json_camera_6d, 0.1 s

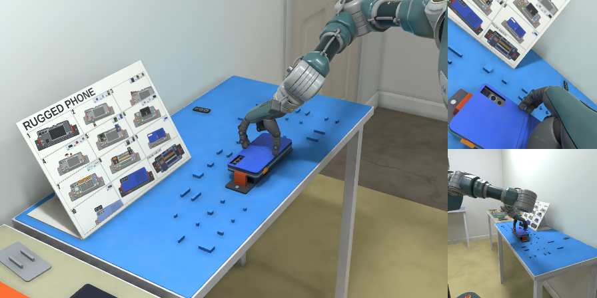R 91 -6 1474, 3 86 52, -83 -26 49, 67, tips 14 6 124, 24 87 125, 6 90 126, -10 42 56, -22 41 51. Base. Camera 799, -3 -86 -50
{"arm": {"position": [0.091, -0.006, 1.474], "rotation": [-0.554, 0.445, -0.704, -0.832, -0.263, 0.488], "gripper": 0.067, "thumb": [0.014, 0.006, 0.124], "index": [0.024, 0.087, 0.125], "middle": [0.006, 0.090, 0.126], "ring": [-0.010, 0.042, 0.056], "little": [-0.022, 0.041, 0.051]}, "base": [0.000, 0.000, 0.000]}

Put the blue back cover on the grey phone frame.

{"arm": {"position": [0.091, -0.006, 1.475], "rotation": [-0.554, 0.445, -0.703, -0.832, -0.262, 0.489], "gripper": 0.053, "thumb": [0.015, 0.014, 0.125], "index": [0.024, 0.085, 0.126], "middle": [0.006, 0.087, 0.125], "ring": [-0.010, 0.042, 0.058], "little": [-0.022, 0.040, 0.053]}, "base": [0.000, 0.000, 0.000]}
